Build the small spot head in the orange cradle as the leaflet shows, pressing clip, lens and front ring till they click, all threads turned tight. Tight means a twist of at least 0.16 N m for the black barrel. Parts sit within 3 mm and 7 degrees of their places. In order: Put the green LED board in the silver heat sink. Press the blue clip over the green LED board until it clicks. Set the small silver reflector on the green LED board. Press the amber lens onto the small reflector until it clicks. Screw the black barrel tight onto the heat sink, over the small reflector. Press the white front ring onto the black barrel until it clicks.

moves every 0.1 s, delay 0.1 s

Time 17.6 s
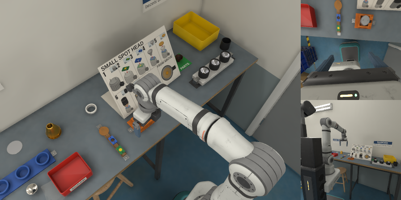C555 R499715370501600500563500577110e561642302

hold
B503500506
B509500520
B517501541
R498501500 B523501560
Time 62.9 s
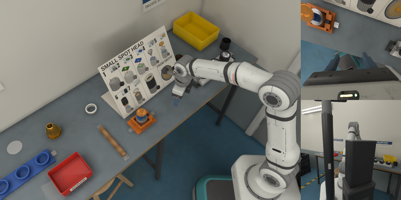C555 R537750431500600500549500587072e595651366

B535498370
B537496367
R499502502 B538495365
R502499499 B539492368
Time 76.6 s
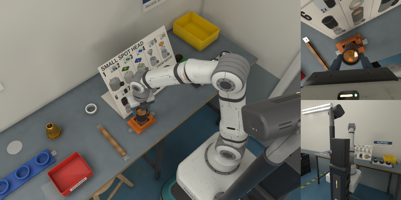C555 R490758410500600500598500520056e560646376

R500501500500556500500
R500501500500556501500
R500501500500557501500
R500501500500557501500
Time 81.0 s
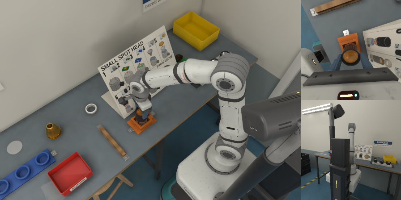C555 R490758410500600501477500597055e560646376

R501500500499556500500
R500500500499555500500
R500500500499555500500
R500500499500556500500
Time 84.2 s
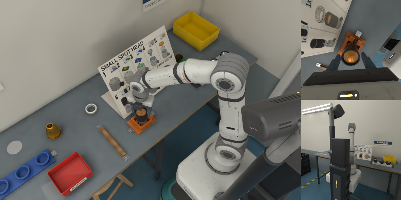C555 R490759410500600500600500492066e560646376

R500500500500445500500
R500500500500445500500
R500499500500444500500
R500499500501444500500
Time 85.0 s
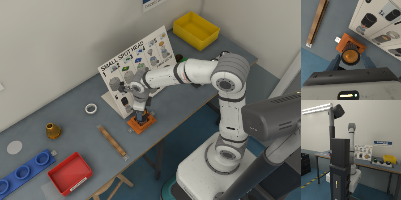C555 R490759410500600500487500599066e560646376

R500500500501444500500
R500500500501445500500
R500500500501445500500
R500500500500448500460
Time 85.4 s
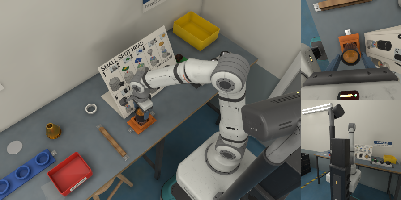C555 R490759410500600500424500565066e560646376

R500499500500466500460
R500499500500488500460
R500500500500512500460
R500500500500531500490
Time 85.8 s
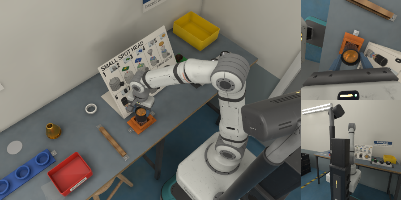C555 R490759410500600500415500553055e560646376

R500500500500545500490
R500500500500552500490
R500500500500555500500
R500500500499556500500
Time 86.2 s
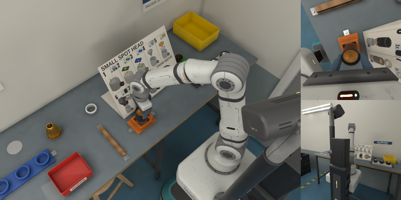C555 R490759410500600500466500594055e560646376

R500500500499556500500
R500500500499555500500
R500500500500555500500
R500500500500556500500
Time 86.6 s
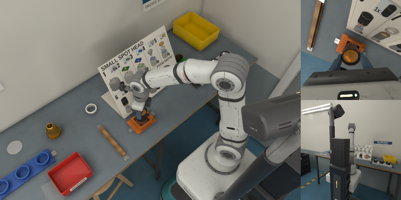C555 R490759410501600500556499583055e560646376

R500500500499556501500
R500500500499556501500
R500500500500556500500
R500500500500555500500
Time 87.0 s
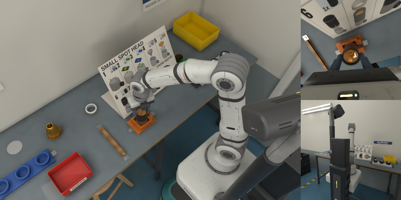C555 R490759410501600500597500524055e560646376

R500500500500555501500
R500500500500556501500
R500500501500556500500
R500500501499555500500
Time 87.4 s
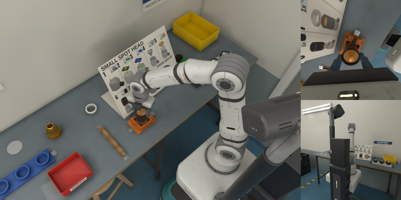C555 R490759410501600500583500444055e560646376

R500500500500555501500
R500500500500556500500
R500500500500556500500
R500500500500552500500
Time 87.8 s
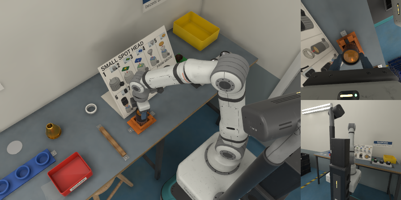C555 R490759410500600500514500401055e560646376

R501500500500532500500
R501500500500512500500
hold
hold
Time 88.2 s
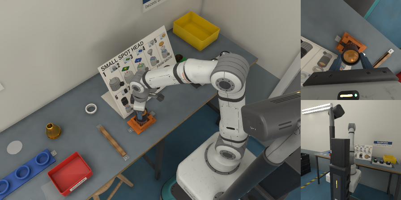C555 R490759410500600500485500401055e560646376

R500500500500498500512
R500500500500496500500
R500500500500489500500
R500500500501479500500
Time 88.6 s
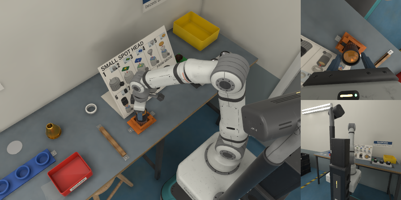C555 R490759410500600500497500400067e560646376

R500500500501464500500
R500500500500452500500
R500499500500446500500
R500499500501445500500
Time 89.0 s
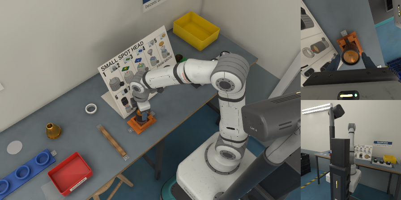C555 R490759410500600500555500417067e560646376

R500500500501445500500
R500500500500444500500
R500500500500444500500
R500499500501445500500
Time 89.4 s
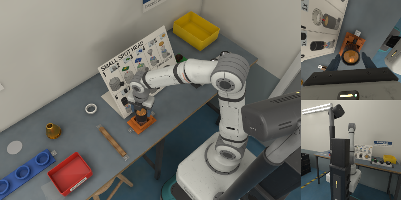C555 R490759410500600500600500496067e560646376

R500499500501445500500
R500500500500444499500
R500500500500444499500
R500500500501445500500
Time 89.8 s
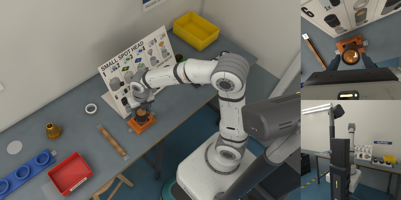C555 R490759410500600500570500571067e560646376

R501500500501445500500
R500500500500444500500
R500500500500444500500
R500499500501445500500
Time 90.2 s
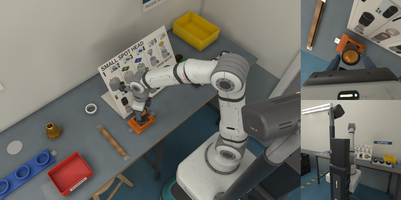C555 R491759410500600500494500600067e560646376

R500499500501445500500
R500500500500444500500
R500500500500444500500
R500500500501445500500
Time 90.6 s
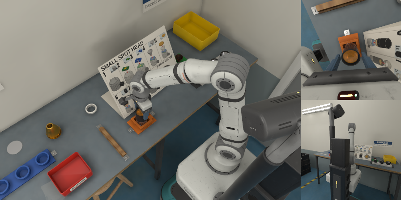C555 R490759410500600500429500570067e560646376

R500499500501445500500
R500500500500448500460
R500500500500466500460
R500500500500488500460
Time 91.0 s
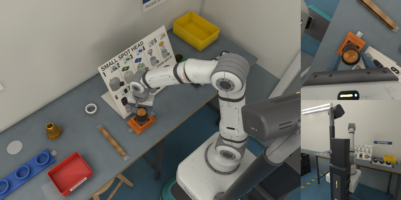C555 R490759410500600500400500507057e560646376

R500499500500514500460
R500500500500535500490
R501500500500547500490
R501500500500553500490
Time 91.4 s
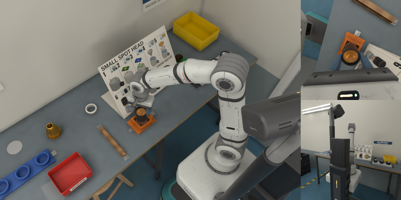C555 R490759410500600500412500548055e560646376

R501500500499556500500
R500500499499556500500
R500500499499555500500
R500500499499555500500
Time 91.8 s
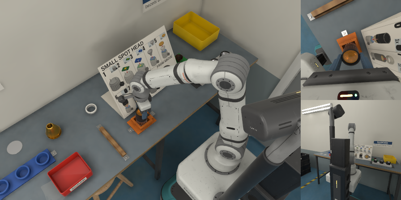C555 R490759410500600500477500597055e560646376

R500500500499556500500
R500500500499556500500
R500500500499556500500
R500500500499556500500
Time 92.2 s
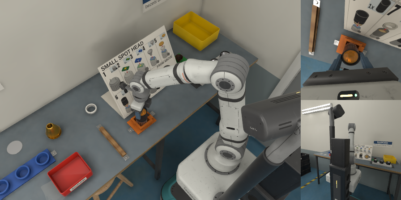C555 R490759410500600500557500582055e560646376

R500500500500555501500
R500500500500555501500
R500500500499556501500
R500500500499556500500
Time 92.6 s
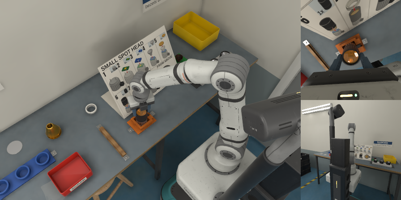C555 R491759410500600500599500513055e560646376

R500500500500555500500
R500500499500555500500
R500500500500556501500
R500500500500554501500
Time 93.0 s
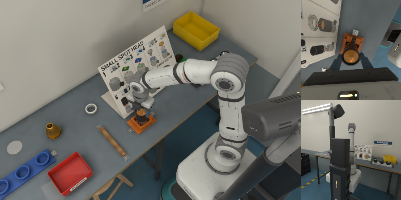C555 R491759410501600500576500435055e560646376

R500500500500546501500
R500500500500537500500
R500500500500528500500
R500500500500521500500
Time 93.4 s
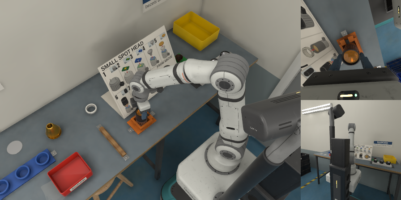C555 R490759410500600500526500404055e560646376

R500500500500512500500
hold
hold
R501500500500504501513
hold
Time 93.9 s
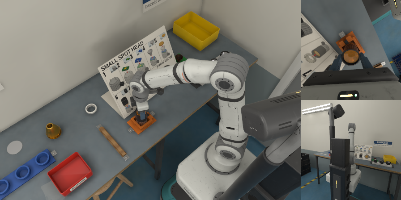C555 R490759410500600500523500403055e560646376

hold
hold
hold
hold
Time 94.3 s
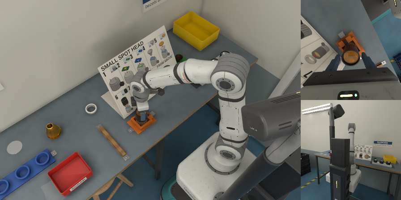C555 R491759410500600500520500402068e560646376

R499488499
R495478498500499500505
R478477491500497500500
R457482484500494499500
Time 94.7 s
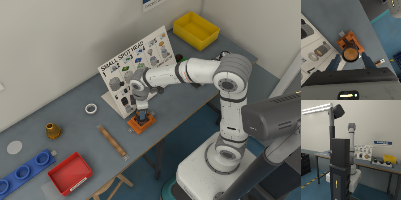C555 R487752408499600500521500402073e561646375

R444490481500490499500
R441497482500489500500
R440503489500488501500
R439508499500488501500
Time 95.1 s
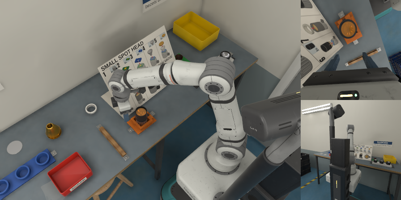C555 R461750401500600500537500407073e544652377

R442513514500488500500
R446517527500488500500
R452520537500488501500
R458522542500488501500
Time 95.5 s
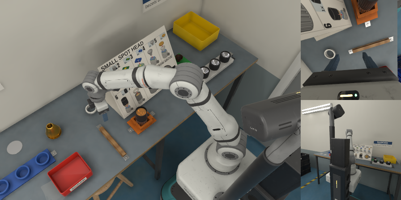C555 R440755409501600500551500414073e523667384

R463523541500488501500
R468525536500489501500
R479523524500493501500
R489519514500496500500
